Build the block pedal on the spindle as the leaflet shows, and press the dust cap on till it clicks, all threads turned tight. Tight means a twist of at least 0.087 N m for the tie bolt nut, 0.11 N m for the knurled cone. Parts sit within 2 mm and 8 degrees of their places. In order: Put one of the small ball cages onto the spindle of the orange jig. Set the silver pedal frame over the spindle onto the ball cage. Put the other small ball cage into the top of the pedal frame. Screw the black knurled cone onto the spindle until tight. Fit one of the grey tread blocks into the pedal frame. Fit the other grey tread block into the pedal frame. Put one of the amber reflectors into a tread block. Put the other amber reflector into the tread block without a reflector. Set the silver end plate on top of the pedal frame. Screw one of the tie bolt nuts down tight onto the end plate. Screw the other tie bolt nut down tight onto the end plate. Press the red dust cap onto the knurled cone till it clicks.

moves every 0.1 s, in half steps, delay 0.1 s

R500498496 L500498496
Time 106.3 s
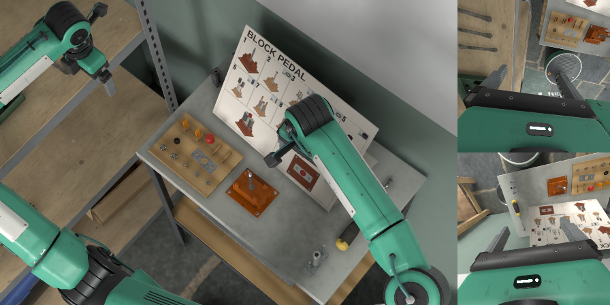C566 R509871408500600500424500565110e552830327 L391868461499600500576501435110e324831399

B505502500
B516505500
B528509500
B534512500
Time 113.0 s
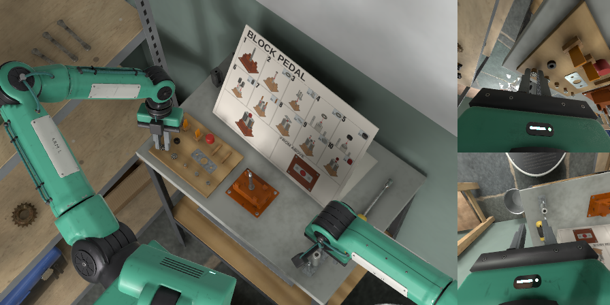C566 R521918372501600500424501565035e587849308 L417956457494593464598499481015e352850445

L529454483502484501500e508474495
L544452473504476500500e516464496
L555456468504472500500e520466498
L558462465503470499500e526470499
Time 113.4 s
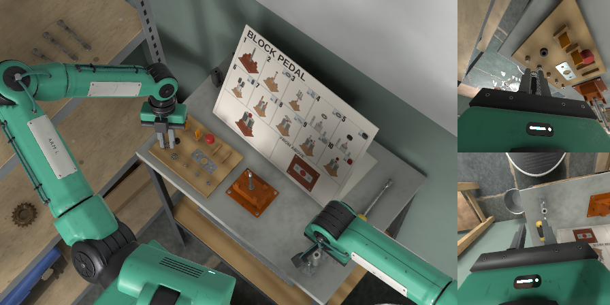C566 R521918372501600500424501565035e587849308 L423948454497594465600500492015e352845443

L561462465503468499500e528468500
L561462465503466499500e529466499
L561462465501466498500
L561462465501468498500
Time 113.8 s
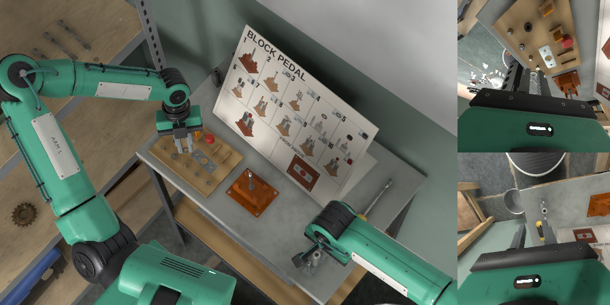C566 R521918372501600500424501565035e587849308 L436940447505595468599500516015e358837443

L563462466501468498500
L561462465499468497500
L561462465498468496500
L560464466498468496500e533472496
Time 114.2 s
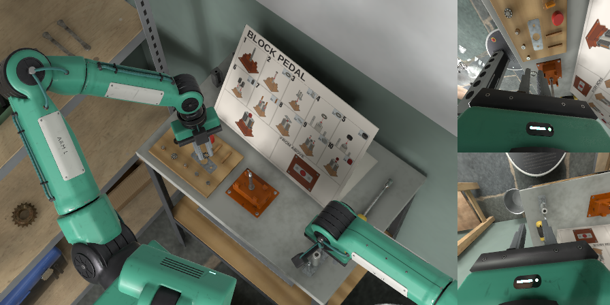C566 R521918372501600500424501565035e587849308 L450932439513595471592500540015e366829441

L560464466498468496500e528484500
L558464465498468496500e524490503
L558462465497468498500e519498507
L552466468495472497500e517504510
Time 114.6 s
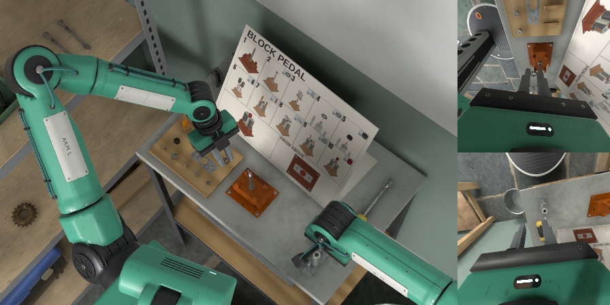C566 R521918372501600500424501565035e587849308 L463924432522594474579499561015e372824441

L543476475495476497500e514508511
L530488481498484496500e514510511
L516502489499492497500e509514512
L506506494e504514512
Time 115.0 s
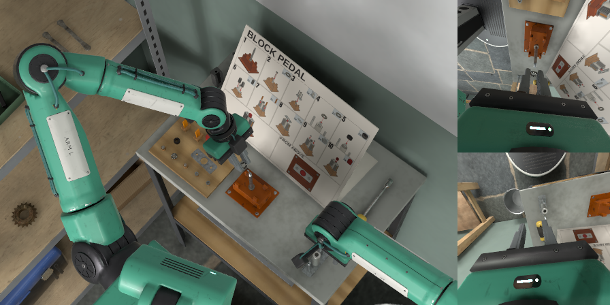C566 R521918372501600500424501565035e587849308 L473919427528593476567499574015e375825442

L499504497
hold
hold
hold
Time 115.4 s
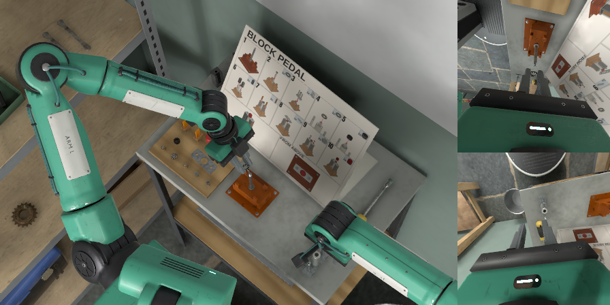C566 R521918372501600500424501565035e587849308 L473920426529593476566499575015e375826443

hold
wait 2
L505506496500498500500
L509514494499498502500
L510516495
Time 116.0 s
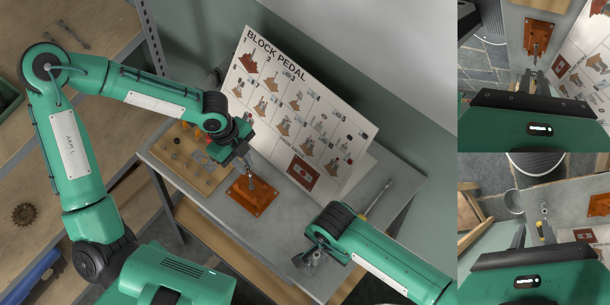C566 R521918372501600500424501565035e587849308 L474921426529593476565499576015e376826444

L508514495
L503512495
L500512496
L499514497
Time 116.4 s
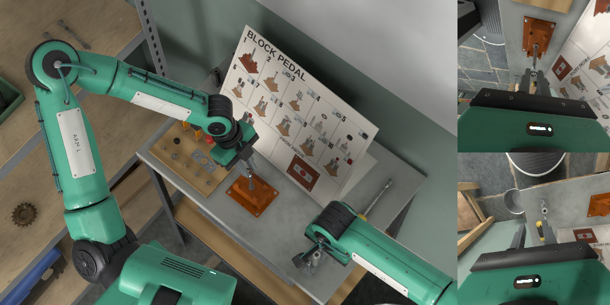C566 R521918372501600500424501565035e587849308 L475925425528593476565500576015e380826445

L498514499
L498512499
L499512497
hold
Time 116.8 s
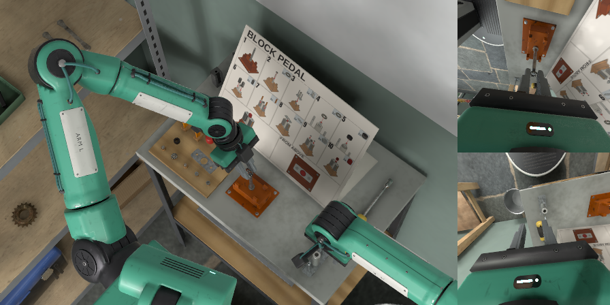C566 R521918372501600500424501565035e587849308 L475928425528593476565500576015e382827446

hold
hold
L498508499
L498524499
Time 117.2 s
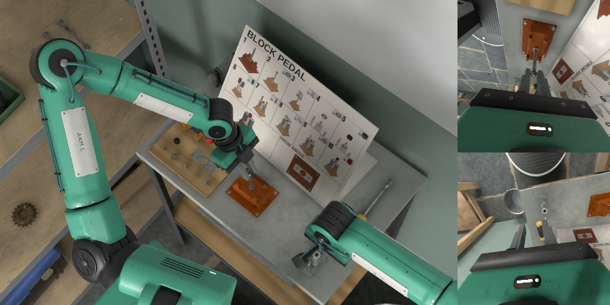C566 R521918372501600500424501565035e587849308 L475929425528593476565500576015e382827446

L501542498
L499556497
L498558499
L498554499
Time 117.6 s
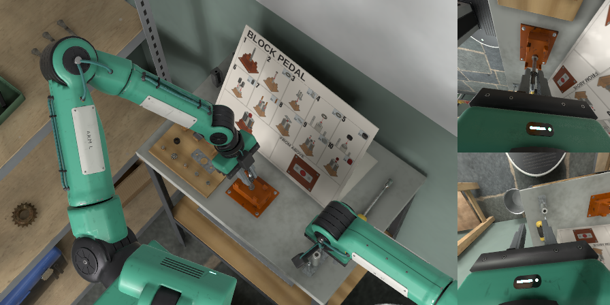C566 R521918372501600500424501565035e587849308 L475939425528593476565500576015e387829448

L499542497
L498532496e515524514
L498520499e503528514
L498514499500498500500e497522512
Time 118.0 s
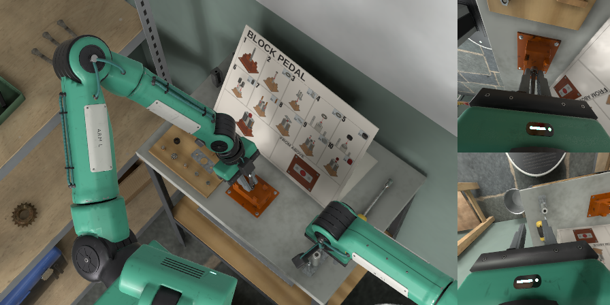C566 R521918372501600500424501565035e587849308 L475948425528593476565500576015e393833451

Le499516509
hold
hold
hold
L499502497502500501510
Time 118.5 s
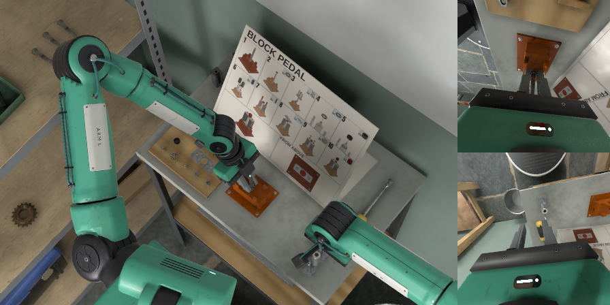C566 R521918372501600500424501565035e587849308 L475949426529593476565500576015e392836453

L499502497502500501509
hold
L498498499
L498496499
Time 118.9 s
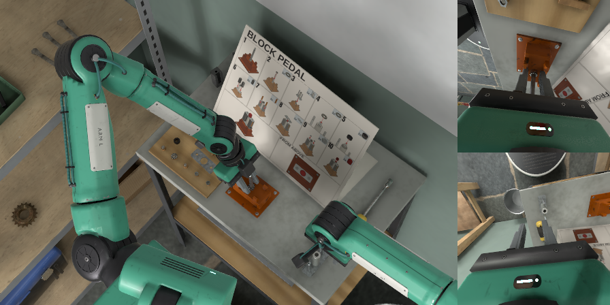C566 R521918372501600500424501565035e587849308 L476950425528593476565500576024e393836453

R495506501 L499486497
R491516506 L499472497
R489530514e492508528 L498448499
R483542520 L499428497
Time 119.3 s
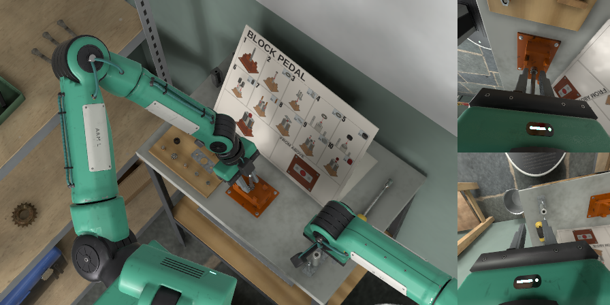C566 R521920373501600500424501565035e586849310 L475947426528593477565500576024e391835452

R480548521 L499418497
R483548520 L497416501
R490544513503502499500 L483422509501502503500
R494534506 L464436518504504505503
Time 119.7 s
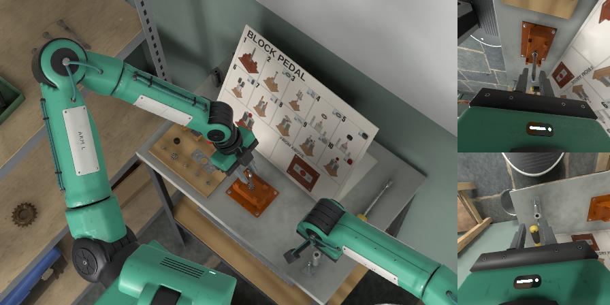C566 R517930378501600500424501565035e585854319 L475930426528593477565499576024e381830447

R496522500 L437460530508504507500
R497514498 L414482541509506508500
L405492548511508509500
L404492550512508512500
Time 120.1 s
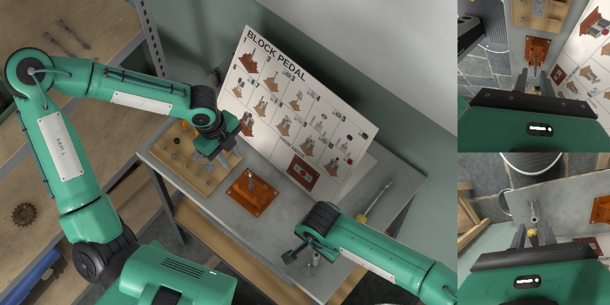C566 R516936379501600501425500566035e584857321 L462921433524595480567499574027e364831442

R501498498 L404492550512506512500e420542475
L405492548512506512500e422550474
L404492550513506513500e428556473
L407492549513506513500e435560472
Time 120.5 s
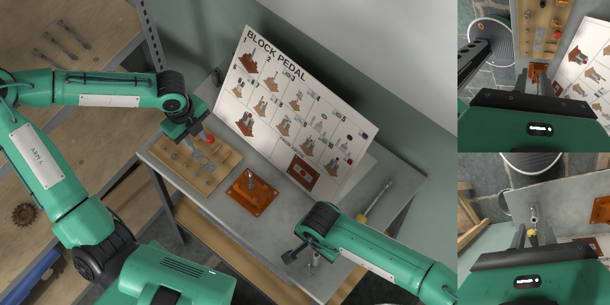C566 R516936379501600501425500566035e584857321 L442919444516598487571497570027e344841436

L416494543510506511500
L427494535508506510500e456566480
L434494532507506511500e468538480
L432492536509506512500e475486468
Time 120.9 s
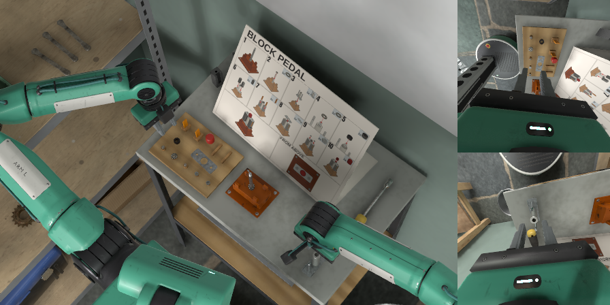C566 R516936379501600501425500566035e584857321 L424918454509599494575497566027e330858430

L429492536510504511500e479452457
L437496527508502510500e483458462
L453500520506502506500
L474508512504502505500
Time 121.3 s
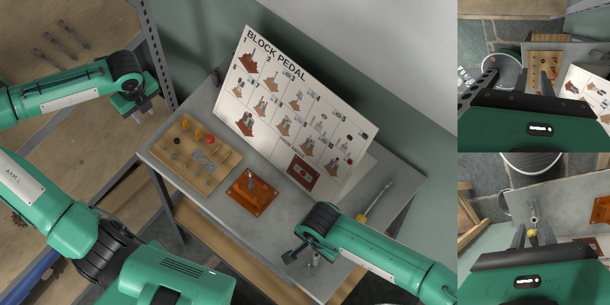C566 R516936379501600501425500566035e585857321 L410917462502600499577499564027e325852422

L488512504
hold
hold
hold
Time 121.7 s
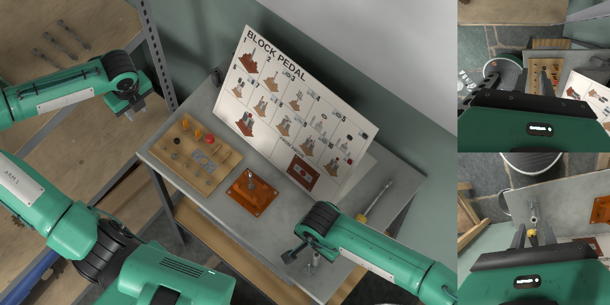C566 R516936379501600501425500566035e584857321 L406919464501600501578499563027e325850420

hold
hold
hold
R499510497500498500500
R499522497
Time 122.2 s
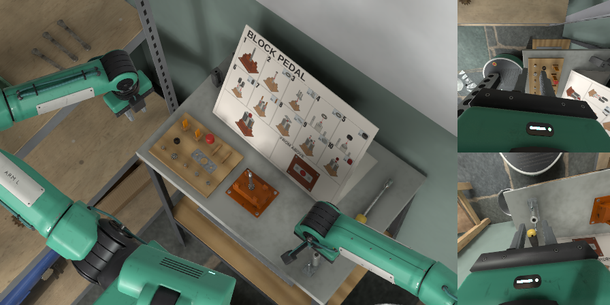C566 R516936379501600501425500566035e584857321 L406919464500600501577499563027e325850420

R499530497
R499534497e497514512
R500532496
R499528497
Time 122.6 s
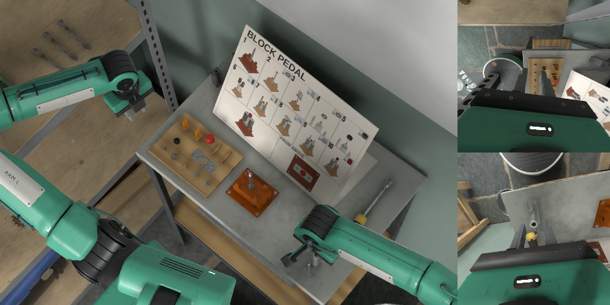C566 R516943379501600501424500565035e584860323 L406919464500600501577499563027e325850420

R499520497
R500512496
hold
hold
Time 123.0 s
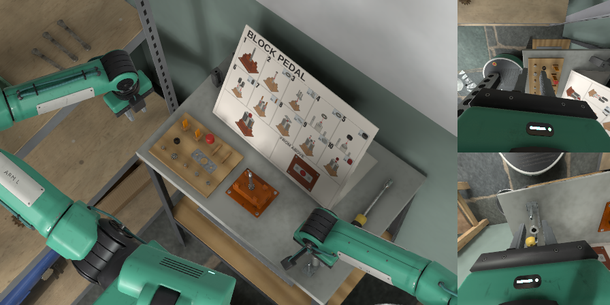C566 R516948379501600501424500565035e584863324 L406919464500600501577499563027e325850420

hold
R501498498500500500465
hold
hold
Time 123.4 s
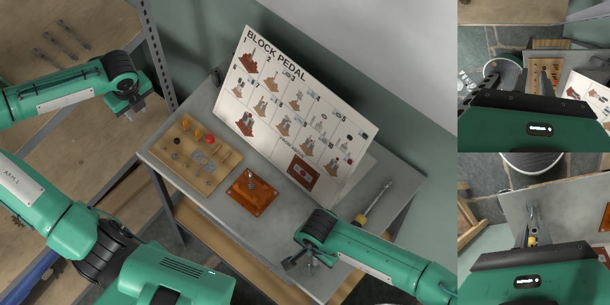C566 R516948379501600501424500565018e585863324 L406919464500600501577499563027e325850420

hold
R498492499
R498480499
R489462510500512500500
R474446524500530500500
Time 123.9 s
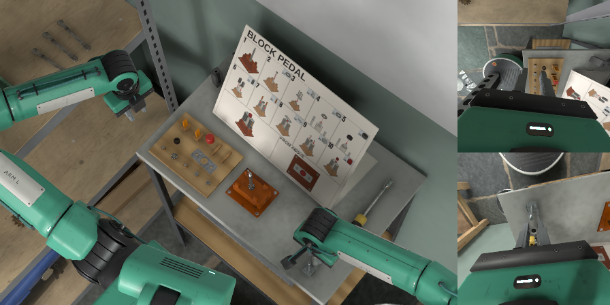C566 R516946379501600501424500565018e584862324 L406919464500600501577499563027e325850420

R456440541500546500500 L499498497
R444438555500560500500e452458560
R439440559500566500500
R438438560503568499500
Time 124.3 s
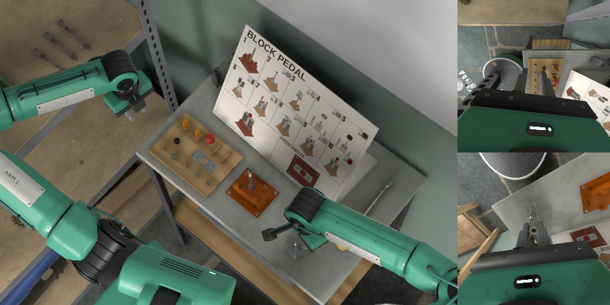C566 R507934388501600500450501587018e577855333 L406919464500600501577499563027e325850420

R438440560503568499500
R436440559502568501500
R438440560502568501500e431458549
R438440560503568499500e425454546
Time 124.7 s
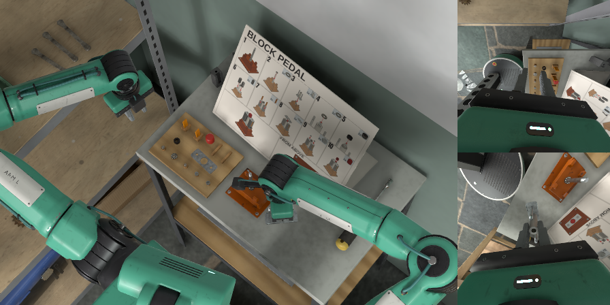C566 R493921402501600500500500600018e564846346 L406919464500600501577499563027e325850420

R440446557503564499500e428464541
R445454553502558501500e431472537
R451466545502550501500
R461478537502540501500
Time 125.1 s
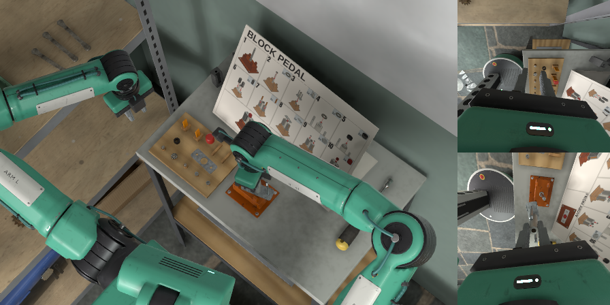C566 R480909415501600500547499588018e548837355 L406919464500600501577499563027e325850420

R474492524502526501500
R487504511502514501500
R496508502
hold
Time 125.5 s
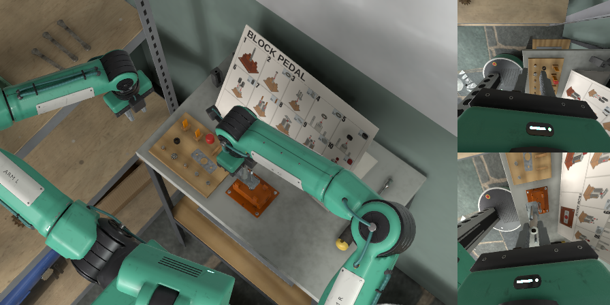C566 R473907422501600501565499576018e541836359 L406919464500600501577499563027e325850420

hold
hold
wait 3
R507500504
R514504511498500499500
